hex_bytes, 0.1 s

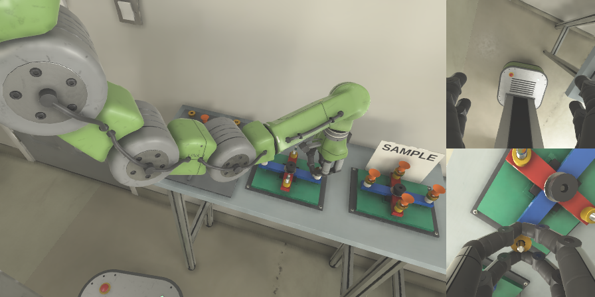R 279 649 506, 1 100 0, -32 0 95, 0, tips 19 -2 146, 18 6 145, -18 3 145, -18 -3 146. L -431 552 646, 0 100 0, 100 0 2, 126, tips 18 74 147, 18 -74 147, -18 -74 147, -18 74 147. Base. Camera 721, 0 74 67, 100 0 0

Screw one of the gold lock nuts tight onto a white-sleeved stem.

8037FA802806802AA5FFF800800800800800800800800800800800800800800800800800800000800800800800800800800800800800800800800800800
